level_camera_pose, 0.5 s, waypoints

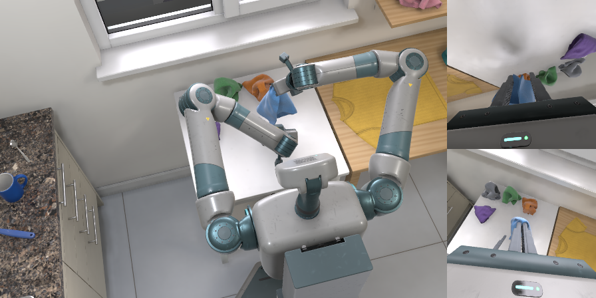R 87 1427 1128, -26 82 51, 89 0 45, 4. L 61 1629 1082, -12 69 72, -99 -9 -8, 46. Base. Camera 2536, -7 85 52, 100 8 0
R522857532474582551589500545004 L515907520488569572401491492046 B500500500

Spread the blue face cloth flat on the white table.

L514909525485567573401487491046
